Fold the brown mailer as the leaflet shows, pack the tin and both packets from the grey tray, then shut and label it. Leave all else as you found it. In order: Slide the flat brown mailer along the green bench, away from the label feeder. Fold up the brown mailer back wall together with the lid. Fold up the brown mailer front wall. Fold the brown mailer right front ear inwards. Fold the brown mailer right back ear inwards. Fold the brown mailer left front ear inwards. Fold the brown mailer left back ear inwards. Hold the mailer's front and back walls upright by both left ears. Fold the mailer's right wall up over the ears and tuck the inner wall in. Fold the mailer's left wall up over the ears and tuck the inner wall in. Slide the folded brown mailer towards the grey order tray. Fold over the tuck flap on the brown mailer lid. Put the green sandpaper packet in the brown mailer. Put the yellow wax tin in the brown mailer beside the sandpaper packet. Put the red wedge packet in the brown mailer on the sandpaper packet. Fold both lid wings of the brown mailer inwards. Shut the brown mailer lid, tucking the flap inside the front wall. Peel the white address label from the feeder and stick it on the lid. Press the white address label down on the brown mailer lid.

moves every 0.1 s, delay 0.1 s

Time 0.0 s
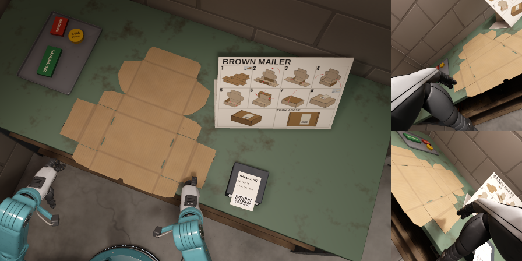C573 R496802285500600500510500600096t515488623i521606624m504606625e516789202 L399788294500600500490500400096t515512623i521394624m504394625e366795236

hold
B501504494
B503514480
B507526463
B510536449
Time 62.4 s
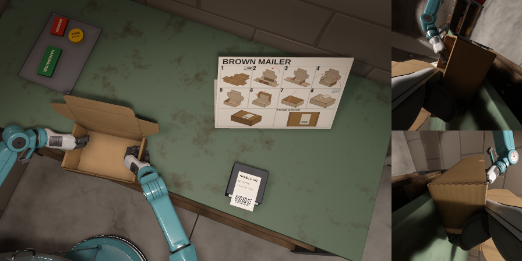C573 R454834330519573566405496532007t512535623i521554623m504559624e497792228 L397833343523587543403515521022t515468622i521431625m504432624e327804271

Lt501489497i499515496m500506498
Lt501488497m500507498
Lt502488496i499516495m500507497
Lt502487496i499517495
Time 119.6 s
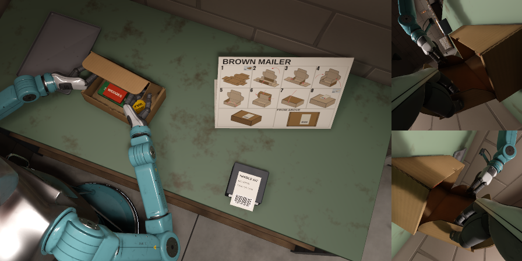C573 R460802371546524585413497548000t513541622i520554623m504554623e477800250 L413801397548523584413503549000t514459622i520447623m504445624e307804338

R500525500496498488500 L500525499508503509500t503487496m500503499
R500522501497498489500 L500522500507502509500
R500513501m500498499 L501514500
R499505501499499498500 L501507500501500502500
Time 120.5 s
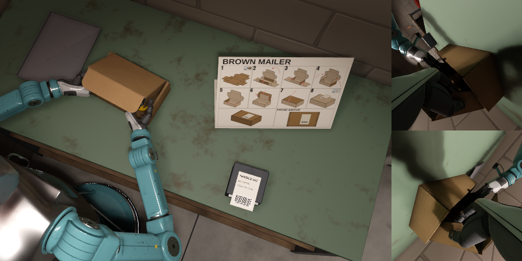C573 R460812370547519586412516545000t515540623i520554624m505552623e477799250 L413811397548518586416484551000t515461623i521447624m504448623e305803339

Lt500494498i499505498
Ri499486493 Lt500501500i501500500
Li501499500m500499500
Lt500501500i501498500m500497500
Lt501501499i500497500m500496500
Lt501502499i500496500m500496500
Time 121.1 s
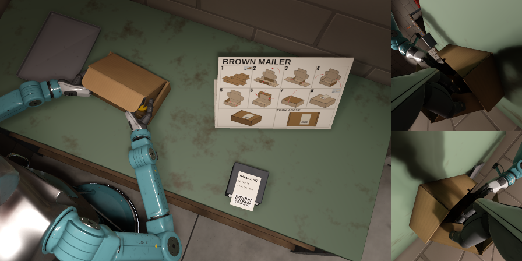C573 R460812371547519586412516545000t514540623i518554624m504552623e477799250 L413812397548519585416484551004t514465624i522446624m504446623e305803339

hold
Li500499500
Lt501499500
Rt501512496
hold
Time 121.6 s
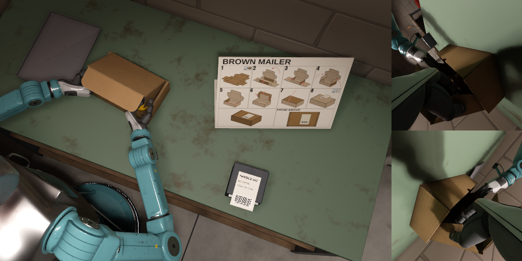C573 R460812371547519586412516545000t513540623i518554623m504552623e477799250 L413812397548519585416484551010t515468623i522443624m504443623e306803339

L499500498500500501500t501499500i500498501m500498501
L495499489499500505500t501502500i500495501m500495501
L489498478497500509500m500495502e496504486
L482497477493498509500t501506501i499492501m500492502e495505483
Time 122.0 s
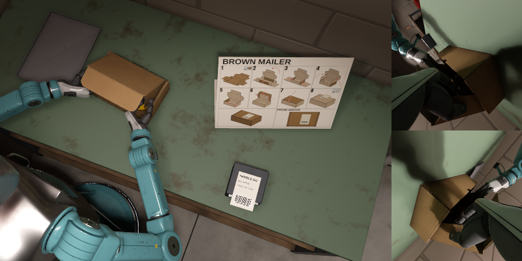C573 R460812371547519586412516545000t513539623i518553623m504552623e477799250 L412812395548521585416482551013t515469624i522441624m504441623e305804338

L476498484487494507500t501505500e494503484
L471498496481488503500t500504500e494502486
L468497505476483498500t499500500i500499500m500499500e496502488
L471496511473483494500t499503500i500496500m500495500e499502494
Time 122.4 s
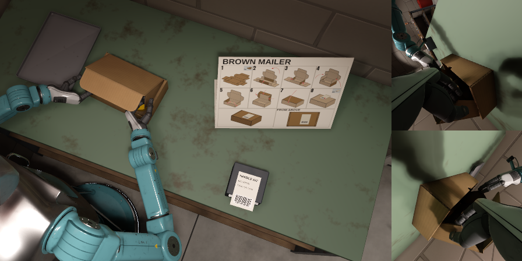C573 R460812371547519586412515545000t513539623i518553623m504553623e477799250 L402811388538540583414483547026t516475624i521434625m504433625e303805332

Ri502486493 L474496516473485493500t499500500i500498500m500503498
Rt501510497i502484493m500497499 L479493520474490493500t500505500i500494500m500507496
Rt501508497m500495498 L482489523476496492500t500505500i500495500m500517495
R506503499i498485494 L484485525477502490500t500507500i500493500m499522496
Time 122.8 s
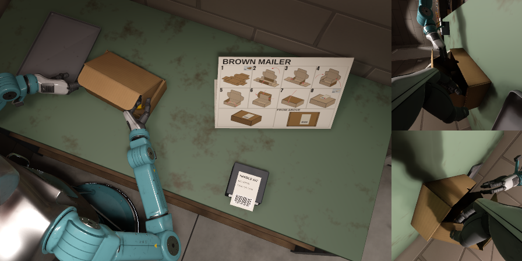C573 R459811371546519587411514544000t513543622i522556624m504555624e477799251 L392810392529568568406507532043t515476624i521430625m505406628e302805332

Rt500509497i497484493 L487483524477505488500t500506500i500494500m499515496e494485529
Rt500512495i498486493m500498499 L492484522478506488500t500506500i500495500m500497500e503489526
Ri499485493 L496487519479507489500t500501500i500499500m500497501e509491523
Rt501513495 L502491516479506489500t500505500i500496500m500492502
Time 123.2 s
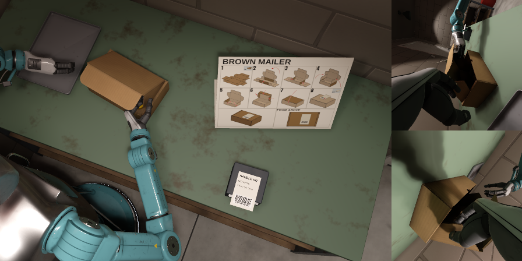C573 R460812371547519586412515545000t513540623i521554624m504553623e477799250 L387805400543580541411532531044t515483624i521423625m504427623e300799344

L510494514478505490500t500501500i500499500m500497501
L518497511478504491500t500506500i500494500m500493500
L524498510479504491500t500501500i500499500m500499500
L527499508481504491500t500506500i500495500m500494500
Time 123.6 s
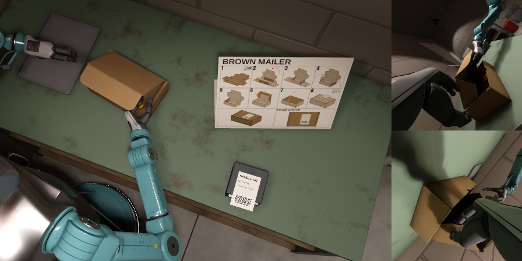C573 R460812371547519586412515545000t512540623i518554624m504553623e477799250 L391802405557581511419554524052t515486624i521420625m504420625e308797353

L528500506482503492500t500501500i500499500m500499500
L526501503485503494500t500506500i500494500m500494500
L522501500487503495500t500501500i500499500m500499500
L519503497489502495500t500506500i500494500m500494500
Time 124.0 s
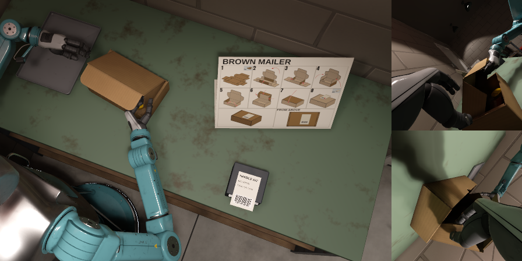C573 R460812371547519586412515545000t512540623i517554624m504553623e477799250 L403801407567573487428568512060t515490624i521416626m504416625e321795358

L518505494490501496500t500501500i500499500m500499500
L517506492492501497500t500506500i500494500m500494500
Rt503512496 L516507491493501497500t500502500i500499500m500499500
L515508490495501498500t500507500i500494500m500494500
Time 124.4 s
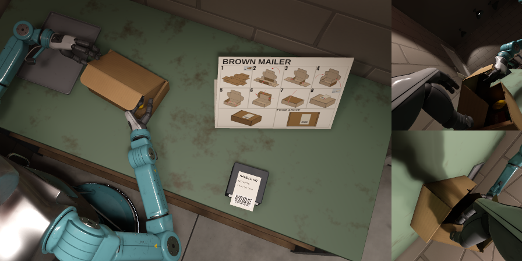C573 R460812371547519586412515545000t512540623i517553624m504553623e477799250 L411802404570566475432573504068t515494624i521412626m504412625e328796359

L514510489497501499500t500507500i500493500m500493500
L508511492499500497500
L501512496499498493500
L498509499499498493500
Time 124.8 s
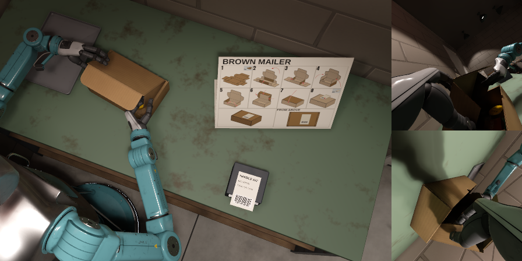C573 R460812371547519586412515545000t512540623i518553623m504553623e477799250 L416806400572562470435576501084t514503624i521404626m504404625e332797356

L499506499499499497500t501501500
Lt501504499
hold
Lt501507499
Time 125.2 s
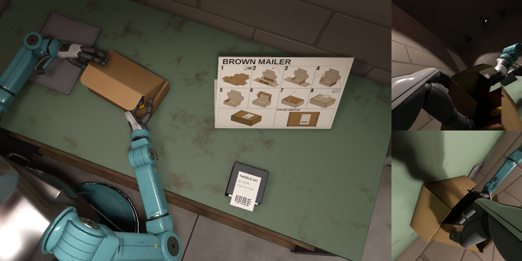C573 R460812371547519586412516545000t512539623i518553623m504553623e477799250 L415808400576558471439580499081t515499625i521403626m504403625e332799354

Rt502509498i502490496m500499500
Rt500502499i501498499 Lt500508499
Rt500499500i500501500m500501500 Lt500509499
Rt500499500i499501500m500502500 Lt500510498
Rt500498500i499502500m500503500
Rt500498500i499502500m500503500 Lt500511498
Rt500497500i499503500m500503500 Lt501511498
Ri500501500m500503500 Lt500512498
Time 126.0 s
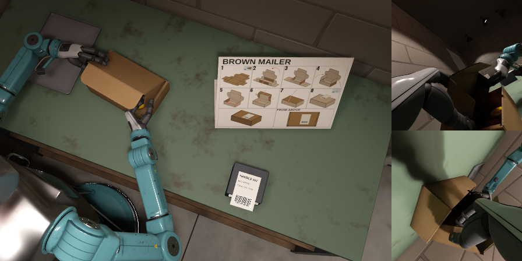C573 R460812371547519586412516545004t512536624i517556624m504555623e477799250 L416807400577558471440580499083t515500625i521403626m504403625e332799354

Rt502497500i501503500m500504501 Lt500512497i500501500
Ri502503501m500504501 Lt500513497
Rt503498500i502504501m500503501
Rt502498501i502503501m500502501 Lt500513497
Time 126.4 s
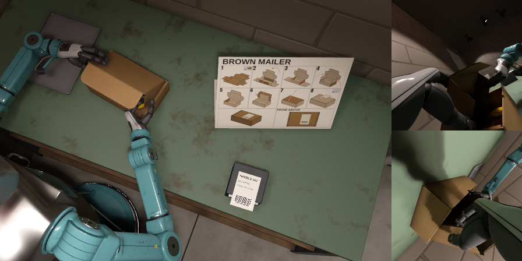C573 R460812371547519586412516545011t513533624i518559624m504560624e477799250 L416807400577558471440580499083t515501625i521403625m504403625e333799354

Ri502502501 L500505499t500514496
R500500500
R497499496498499499500t500497500i501503500m500504500 Lt500514496
R492498484493498498500 Lt500514497
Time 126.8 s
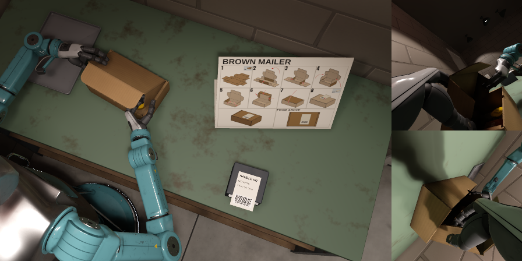C573 R460812370547519586412516545016t515531624i521562625m504562625e477799250 L416807400577557471440580499084t515502624i521403625m504403625e333799354

R489498474488499499500t500497500i500503500 Lt500514497i500501500
R494499471487504505500t500496500i500504500m500503500
R504499474487509511500
R519497478489514519500e499499486 Lt500514496
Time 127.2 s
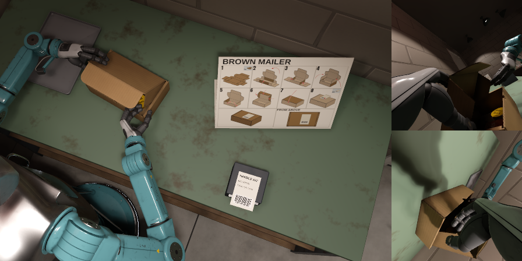C573 R457812360548534581412520544024t515528624i521566625m504566625e480797246 L416807400577557471440580499085t515503624i521403625m504403625e333799354

R526496480490517525500t500497500i500503500m500503500e500497486
R521494479490516528500e505493486 L500506498501502502500t500513496
R511491476490511529500 L501506498502504503500
R499485471491502531500 L501506497504506504500t500511497
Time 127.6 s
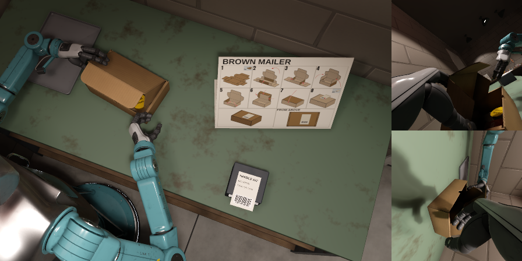C573 R466811350546563563421497561030t515525624i521569625m504569625e481795240 L416807400576559471439579500086t515503624i521403625m504403625e333798355

R491479471492496531500 L502506496505506506500t500510497
R486475480493494529500 L502506494506507507500t500509497i501502500
R481474493493495527500 L503507494507508508500
R474473504494496525500 L503507494508509508500t500510498i502503501
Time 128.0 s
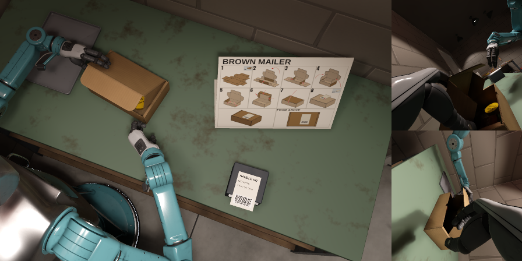C573 R460803339512583555425471559031t515524624i521570625m504569625e490783232 L417808398569566469434574512086t516503623i520402625m504403625e334796358

R467473511494496523500 L502506494508509508500t499511498
R461475516495496519500 L501506495506507507500
R459480518496497515500e488522540 L500506497504504505500t499511497
R462488520498499509500e484522538
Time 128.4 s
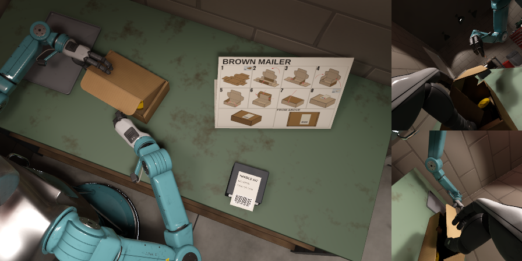C573 R445792344483586547433454559031t515524624i521570625m504569625e491785243 L418808397559575469429566525086t516504623i521404625m504403625e335792362

R466497523e482520537 L499506499
R470505528500500501500
R473511530 Lt498510497
R479515527
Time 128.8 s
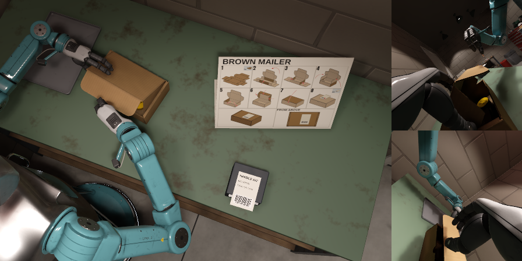C573 R430791354478586546436451559031t515524624i521570625m504569625e484794259 L418809396558576470429565526086t516504622i521404626m504403625e335792362

R485516521
R493510511 Lt498510498i501501500
Lt498510498
Li501500500
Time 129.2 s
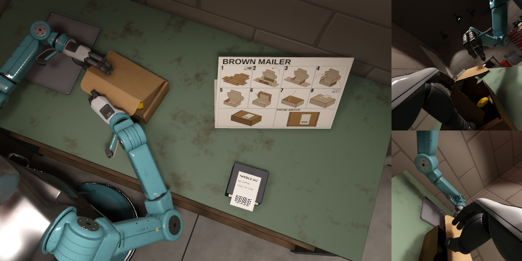C573 R425796361478586546436451559031t515524624i521570625m504569625e478798267 L418809396558576470429565526087t516505622i521404625m504403625e335792362

hold
hold
Lt497510498
hold
R500500500
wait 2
R500509504500501500500 Li501500500
R500519508500503500500
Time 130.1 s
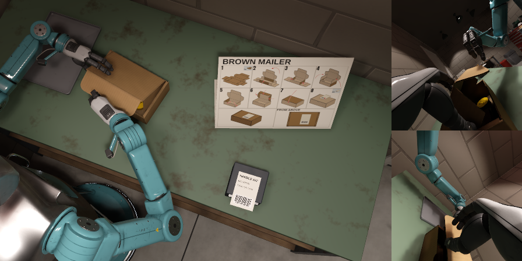C573 R425796360478586546436451559031t515524624i521570625m504569625e478798267 L418809396558576470428565526087t515505622i521403625m504403625e335792362

R500524510500503500500
R501524509500502500500
R503524509 Lt497510497
R505524509
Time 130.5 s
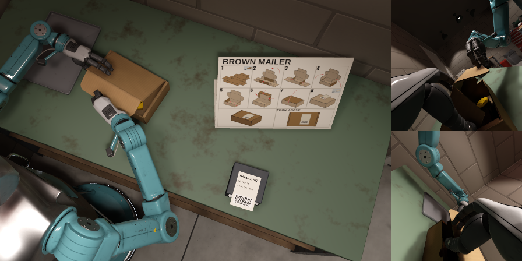C573 R425805364479586547438451561031t515524624i521570625m504569625e475800265 L418809396557576470428565526087t515505622i522403625m504403625e335792362

R508521514m500501501 Li499500500
R510517518
R509511515 L500506501501501501500
R505506508 L500506501503503502500
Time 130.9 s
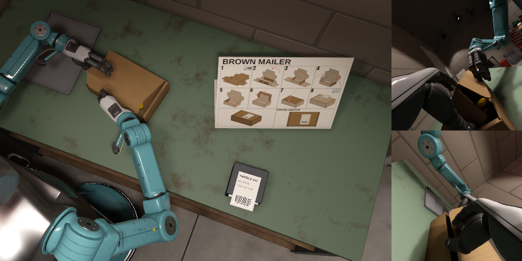C573 R428813369479586547438451561031t514524624i521570625m504569625e475800267 L417809396557576470428564527087t515505622i521403625m504403625e335792362

R502503503 L502507500506505506500
L503508500508507509500
R500501501 L504509500510508511500
R500500500 L504510499511508511500t496507498
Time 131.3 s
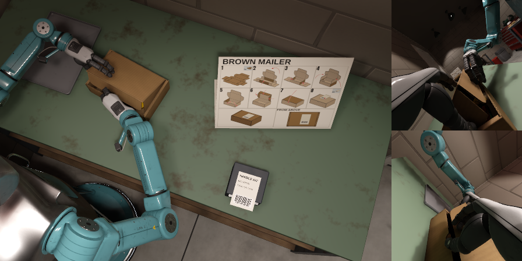C573 R429815371479586547438451561031t514524624i521570625m504569625e475800268 L418810396549582472426557536089t516506622i521402625m504403625e337789365

R499499498m500502501 L504506498510507510500t501493503i501503501
R498499497 L503509496509506511500t502490504
R497499495 L503511495509505511500t503490504i502508502
R496498493m500502500 L503512494509504512500t501496502i503510502
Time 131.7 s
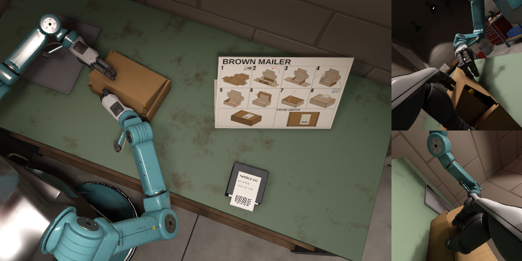C573 R429815370479586547438451562031t514524624i521570625m504569626e474800267 L419811396536591479423542549094t514508622i519396624m504402625e340785368

R497493486 L503512494510502514500i503513503
R501485480m500500499 L502512495510501514500i503516504m501504501
R511477474501502501500e509497476 L497514497i503518504
R521473470503504502500m500499500 L492517500503501507500i504520504
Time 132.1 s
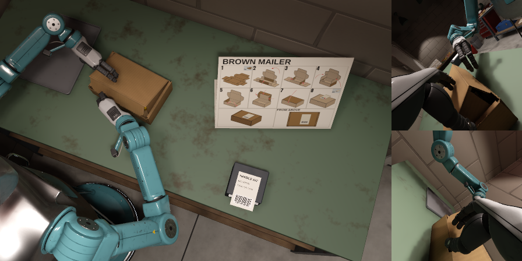C573 R427811364479586547438451562032t514524624i521570625m504571626e476800263 L420809396526596488421528554092t515504624i519393623m504401625e341783370

R533474466504507503500 L487519502502502505500i504523505m501505501
R542477464506509504500 L483521503502502504500i504525505
R547481463507510504500 L485527502503503505500i504528505m501508501
R548485462506510504500e518460435 L490532500504503507500i504531505m501510501
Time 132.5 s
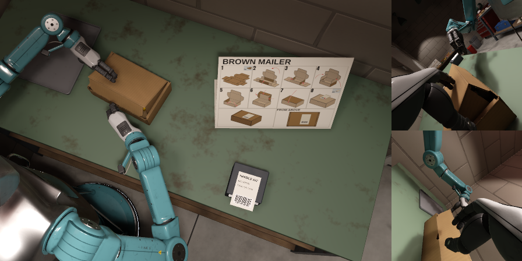C573 R441800350481582554446445564031t514524624i521570625m504570625e483794244 L418810396528595488422530555095t515504624i520391622m504398625e339784369

R547491463506510504500e514452438 L493535499505503509500i504535505m501511501
R545497465506509504500e505454444 L493538498i504538505m501513502
R497501506499499500500e499504505 L501502502500500500500t500501500i504540505
Re499523527 Li504543505m502515502
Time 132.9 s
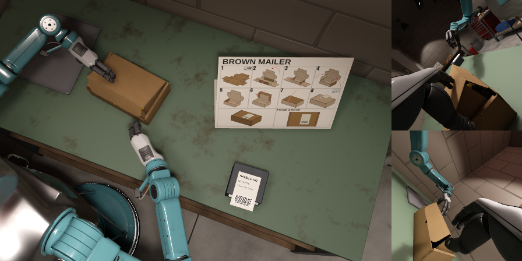C573 R459795334484575564458436565031t514524624i521570625m504570625e489776219 L417811396532594487424534556096t515504624i520388621m503396624e338784369

Li502539503m501505501
Li500526500m500495500
R501500498 Li499525500m499492499
Li500521500
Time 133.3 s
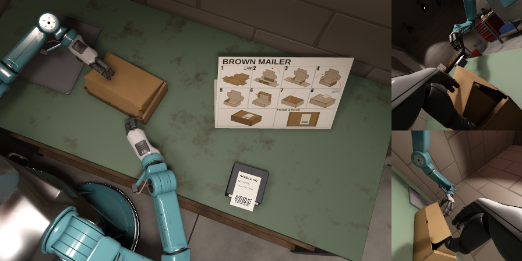C573 R454796339483577561455439565031t514524624i521570625m504570625e488781226 L419809397535592485425537554081t515505624i523410627m505408626e339784369

L496510501i500518500
L497509501i500517500m500499500
L497508501i500515500
L497507501i500514500
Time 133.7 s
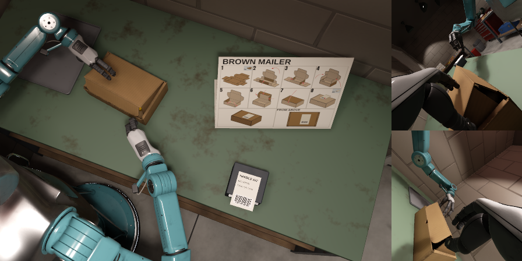C573 R454796339483577561455439565031t514524624i521570625m504570625e488781225 L418809397534593486424536555084t515505624i523410627m504402625e339784369

R497502503499499499500 Lt500499500i499504500
R484510513496493497500 Lt500495501i499499499m500502500
R470519524493487495500 Lt500499500i499495499
R464522530492486495500 L499506500500500502500i500496499
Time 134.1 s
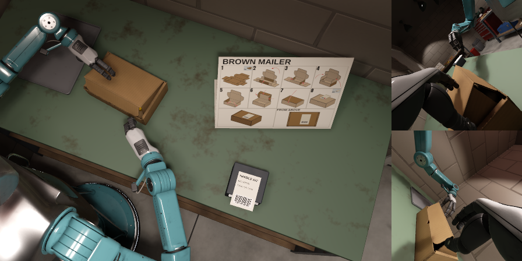C573 R452797341482579558452441565031t514524624i521570625m504570625e488783229 L418809397533593486424535555084t515504624i521407626m504402625e339784369

R465521529493489496500 L500505498499499501500i500497499
R469520527496493497500 L500504495496496500500
R472519526498496498500 L499503493492493499500
R476518526 L498503495491492498500
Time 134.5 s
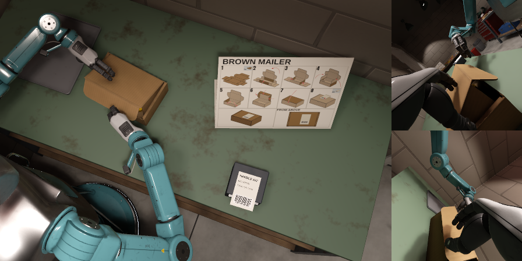C573 R437807352479585548438451561031t514524624i521570625m504570625e484793250 L418810396533593484423537552086t515504624i521402625m504403625e338785368

R479516525 L497503496491493496500
R485514521500500500500 L497503499492496493500i501500501
R491512517 L497503501494498492500i501501501
R498509514 L498503502496499493500
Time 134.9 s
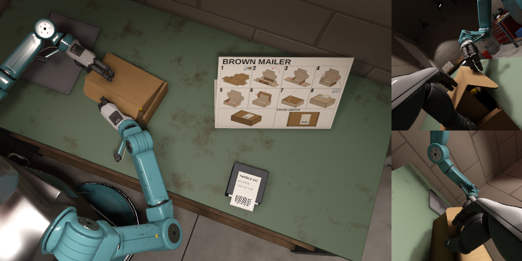C573 R428813362478586546436451560031t515524624i521570625m504569625e477799261 L417811394541588476421547539086t515504624i521402625m504403625e335789365

R502507511 L499504501498500496500t501500500
R504505509m499502501 L500504500499500498500
R505504508m499503501
hold
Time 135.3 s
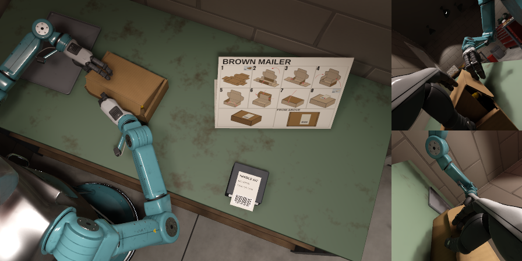C573 R428816367478586547436451560031t515524624i521570625m504568625e475799265 L416811395547584473424554537085t515502624i522403626m504403625e335790364

Lt501502500
Rm500504501
hold
Lt502503500
R501499501500499500500m499505502 L500504500499499498500
R502496499500496500500 L499504502497497496500t502504500
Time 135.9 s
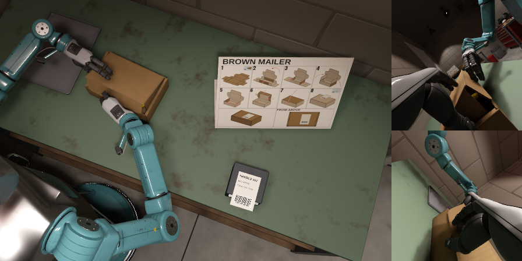C573 R429817368478586547436451560031t515524624i521570625m504569624e476799265 L416810395547584474424554537084t514502625i522403626m504403625e335790364

R502494499500495500500 L499504503495495495500
R502494500500496500500 L499504503495495495500
R501496502 L499505503495495494500t501505499
R502497503m500502501 L499505503495494494500t501506498
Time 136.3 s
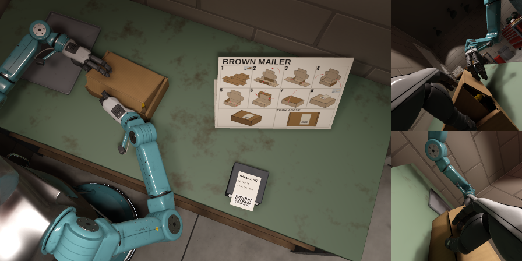C573 R429815367476586546433451556032t515524624i521570625m504571626e478797267 L416810396553580473425560530083t515501625i522403626m504403625e334792362

R502498504 L499505502496495495500
L500505501t500507498
Lt500507498
Lt500508498
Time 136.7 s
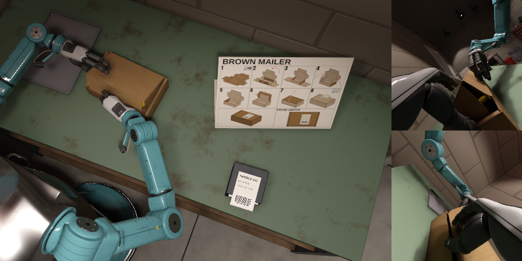C573 R429814368476586545433451556032t515524624i521570625m504571626e478797268 L416809397560576473428565522083t516501625i522403626m504403625e333794360

Rm500502500 Lt499508498
Rm500501500 Lt499508499
R502500503 L501506499500501500500
R503501505 L501506499501501501500
R503501507 L501507499501501501500t499509498
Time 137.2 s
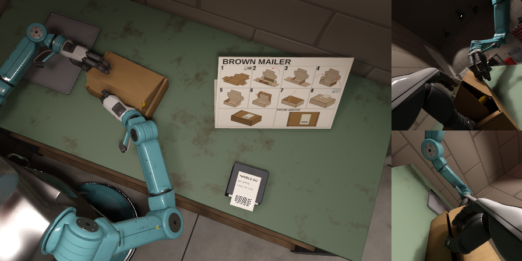C573 R430813369476586546433451556032t515524624i521570625m504571625e478797268 L416809397559576473428565523084t516502624i522403626m504403625e333794360

R503501507 L501507499501501501500t498509498
hold
L501506499500501500500t498510498
Rm499501500
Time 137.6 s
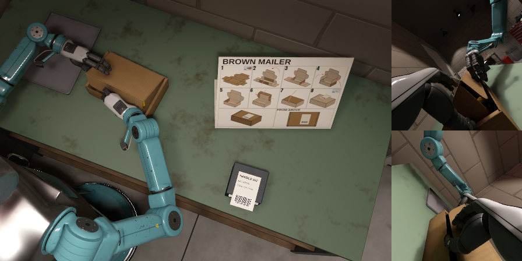C573 R430814370476586545433451556032t515524624i521570625m504570625e478796269 L416810397558577473427563525084t516502624i522403626m504403625e333793361

Lt498510498
Lt498510498
R502503502m499500501 L501507499501501501500
R502505501 L502508498503503504500
R501507501 L503508497505504507500t498510498
R501507500 L503508497506504508500
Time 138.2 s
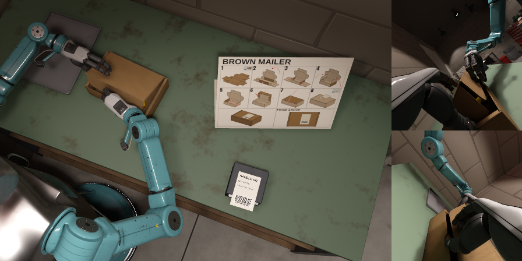C573 R430814370476586546433451556032t515524624i521570625m504571625e478797269 L416810396555579474426561527084t516502624i522403626m504403625e333793362

R500506500 L503509497506504508500t497510498
R500504499 L502509497507504509500
R500502499 L502509497507504509500
R500501499m500501500 L502507497506504508500i500501500
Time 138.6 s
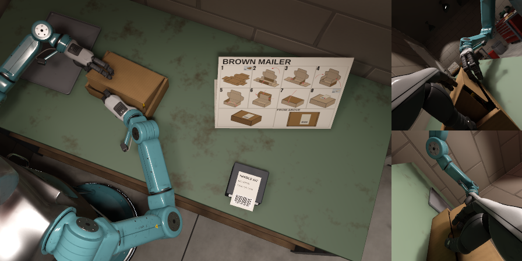C573 R430817370476586545433451556031t515524624i521570625m504569626e477797268 L417811395544587479421549536088t515505624i521402625m504403625e334790364

R500500498 L503504497506503508500t501493501i500503500m500502500
R500500497 L502504497505503507500t502483503i500507501m500504500
R499500498 L502504498504502505500t502476503i500511501m500506500
R499500499 L501503499t501498500i501499500m500498500
